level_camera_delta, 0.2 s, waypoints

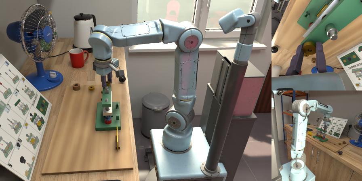R -118 513 835, 0 100 0, -50 0 -87, 29. Base. Camera 664, 1 54 84, 100 -1 0

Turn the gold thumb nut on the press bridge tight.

R496501505500548500490 B500500500
